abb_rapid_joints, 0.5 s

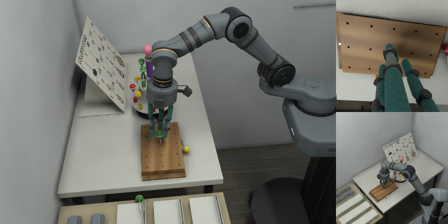R joints 21 -43 34 77 -20 73 -55, 627 121 97, 11 5 -99, 83 -55 6, 36. Torso joints 647. Base. Camera 522 1007 906, 6 -77 -63, -100 -4 -4
MoveAbsJ [20.5,-42.9,34.1,77.2,-19.7,72.8,-54.9], vmax, fine, tool0;
g_MoveTo 36.2;
Set_torso [646.9];
Set_base [0.0,0.0,0.0];

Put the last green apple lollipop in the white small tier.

MoveAbsJ [21.2,-43.7,35.3,78.5,-18.5,69.6,-53.8], vmax, fine, tool0;
Set_base [0.0,-0.1,0.0];
